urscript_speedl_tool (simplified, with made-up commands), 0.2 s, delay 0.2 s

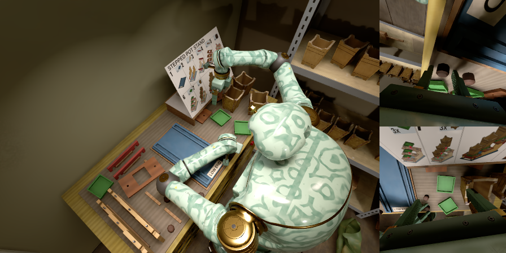R 123 727 699, 0 100 -1, 46 0 89, 110. L 192 908 516, 28 84 46, -86 1 50, 44. Base. Camera 1739, -2 82 57, 100 3 0

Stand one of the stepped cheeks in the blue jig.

right: speedl(in_tool([0.000, 0.000, 0.000, 0.00, 0.00, 0.00]), a=5)
right: rq_move(0)
left: speedl(in_tool([-0.015, -0.001, -0.029, 0.00, 0.00, 0.00]), a=5)
left: rq_move(152)
set_base([0.000, 0.000, 0.00])
